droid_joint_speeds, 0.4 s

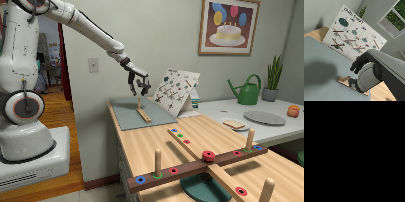R joints -32 8 109 -50 48 53, 595 245 139, 0 0 -100, 98 -18 0, 28, tips 21 42 176, 34 91 178, 9 91 178, -14 57 94, -30 56 84. Torso joints 471. Base. Camera 247 -666 367, 42 86 -28, 90 -43 1

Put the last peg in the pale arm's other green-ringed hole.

[0.00, 0.02, 0.04, -0.02, -0.05, 0.06, 0.80, 0.000, 0.000, 0.000, 0.000, 0.000, 0.000, 0.000, 0.000, 0.000, 0.000, 0.000, 0.000, 0.000, 0.000, 0.000, 0.000, 0.000, 0.000, 0.000]
